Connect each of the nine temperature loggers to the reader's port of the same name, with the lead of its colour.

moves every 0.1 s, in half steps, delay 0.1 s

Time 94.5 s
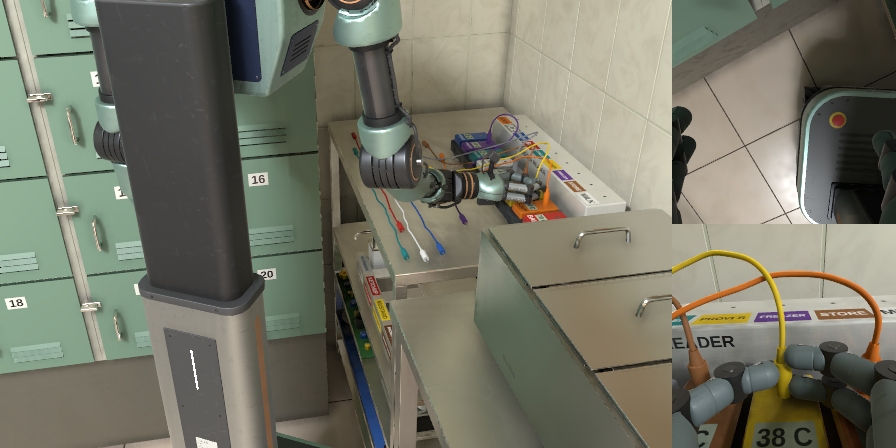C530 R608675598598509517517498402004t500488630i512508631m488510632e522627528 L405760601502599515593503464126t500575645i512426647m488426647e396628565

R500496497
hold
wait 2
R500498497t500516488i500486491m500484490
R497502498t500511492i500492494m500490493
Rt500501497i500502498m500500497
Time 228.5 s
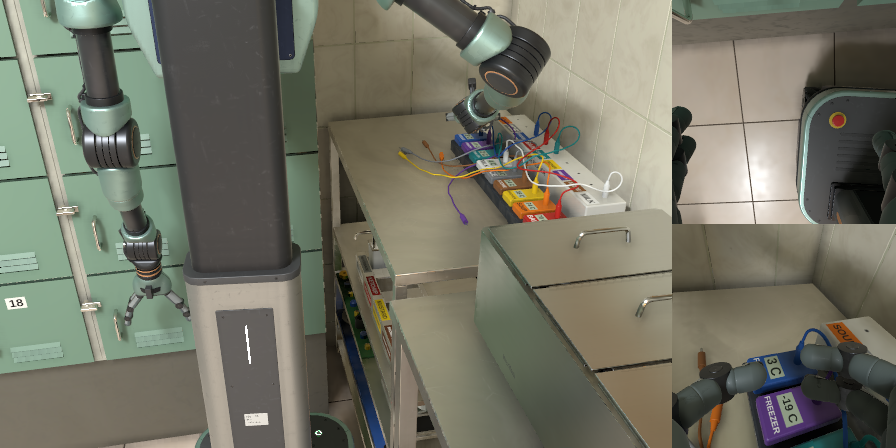C530 R581660667511540591598480496022t500480629i512519631m488519630e577590549 L384760597496599515600503505126t500575645i512426647m488426647e389628560

R468514513479458477500
R464512515480452473500
R454508518482436464500
R450506518485426457500
R449502515490422456500
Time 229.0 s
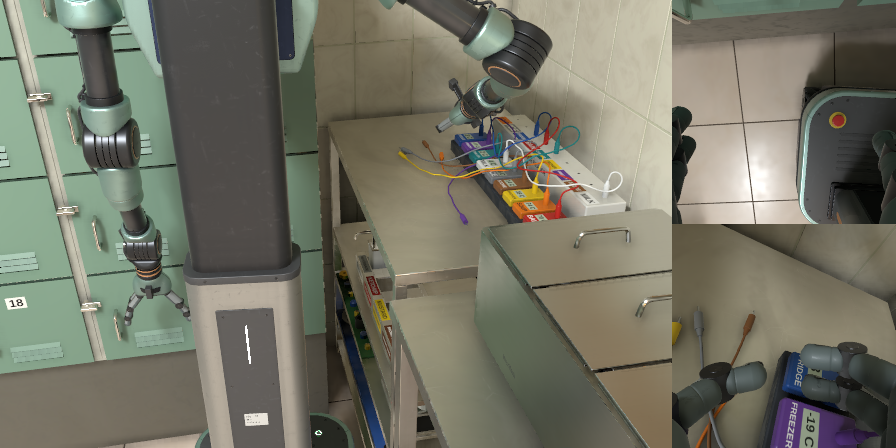C530 R571663671484555582580459543022t500480629i512519631m488519630e578589555 L383760597496599515600503505126t500575645i512426647m488426647e389628560

R452502512496422455500
R454502508502422454500
R455506507506420452500
R459510505508422452500
R461514506508422452500
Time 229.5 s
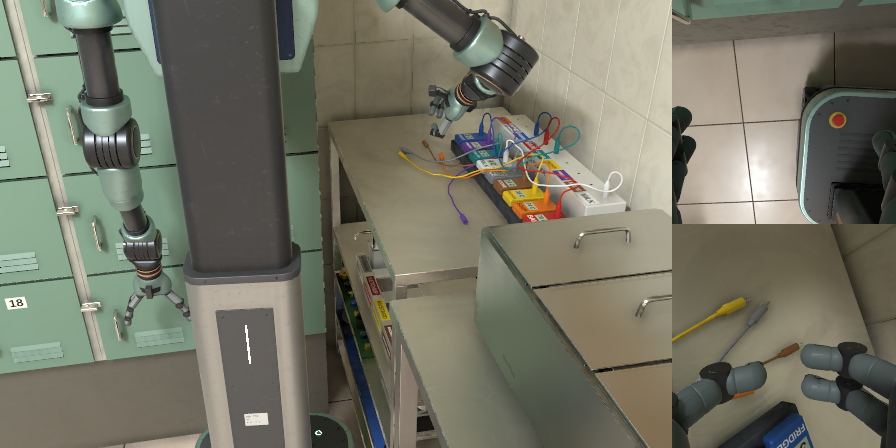C530 R558666674458568560508437577022t500480629i512519631m488519630e575596564 L384760597496599515600503505126t500575645i512426647m488426647e389628560

R461518506507422450500
R462520507508422449500
R464522511506424448500
R466522512504424448500
R468520513501424448500
